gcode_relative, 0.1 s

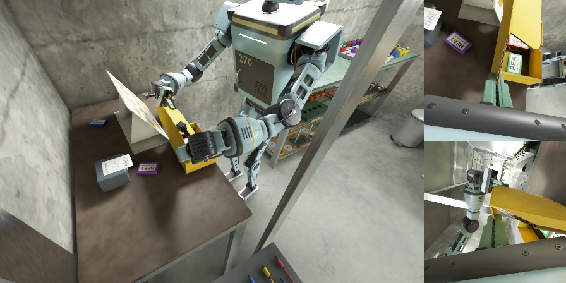R 537 -57 213, 15 99 1, 44 -6 -90, 2. L 607 193 179, -10 -63 -77, -99 15 0, 2. Base. Camera 841 641 719, -45 -57 -69, -80 60 2

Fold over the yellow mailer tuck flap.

T1 G91 G1 X3.4 Y-1.6 Z-5.2 A-1.2 B-9.6 C-0.3 S0.2
T2 G91 G1 X0.0 Y0.0 Z0.0 A0.0 B0.0 C0.0 S0.0
